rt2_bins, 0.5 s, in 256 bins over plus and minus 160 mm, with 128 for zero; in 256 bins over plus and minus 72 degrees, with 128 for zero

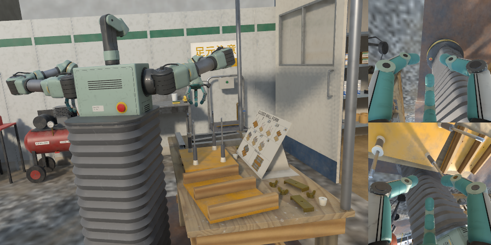R 427 -282 313, -41 -4 -91, -89 -19 41, 46, tips 0 -31 147, 27 15 146, -27 16 146. L 350 423 314, 0 0 -100, 82 -57 0, 41, tips 0 28 146, 25 -14 147, -25 -14 147. Base. Camera -1116 -547 537, 95 21 -21, 20 -98 -7

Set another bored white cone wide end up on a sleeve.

0 55 42 130 131 119 69 173 128 128 128 128 128 128 128 128 128 128 127 128 128 128 128 182 128 128 128 128 128 128 128 128 128 128 128 128
